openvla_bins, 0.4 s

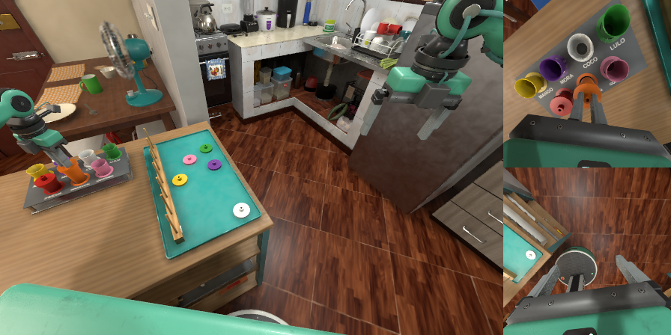R 306 -79 426, 0 69 72, 99 9 -9, 110. L -608 -16 642, 0 70 72, 97 18 -18, 14. Base. Camera 578, 0 -69 -72

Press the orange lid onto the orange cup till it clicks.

128 128 128 128 128 128 255 128 141 142 129 128 128 69 128 128 128
